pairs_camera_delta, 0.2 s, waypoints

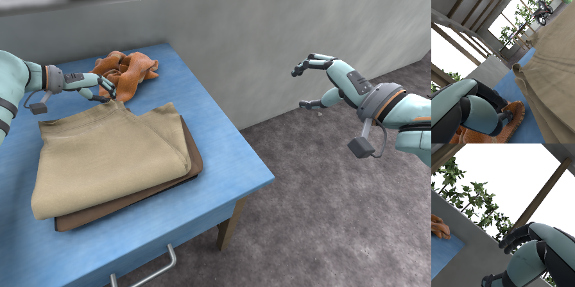R 165 -107 397, -46 -2 89, -25 -96 -15, 47, tips 13 9 105, 18 69 105, 3 69 105. L -299 -122 579, 27 42 86, -79 61 -4, 0, tips 16 -40 100, 18 -49 105, 6 -48 105. Base. Head -9 34. Camera 1215, 4 -62 -78

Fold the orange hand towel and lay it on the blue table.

R: grip=+1 thumb thumb_x=+0 thumb_y=+0 thumb_z=+0 index index_x=+0 index_y=+0 index_z=+0 middle middle_x=+0 middle_y=+0 middle_z=+0 | L: position x=+0 y=-2 z=-2 rotation rx=+0.0 ry=-0.2 rz=-0.2 thumb thumb_x=+3 thumb_y=-27 thumb_z=-18 index index_x=-2 index_y=+26 index_z=-15 middle middle_x=-1 middle_y=+13 middle_z=-7
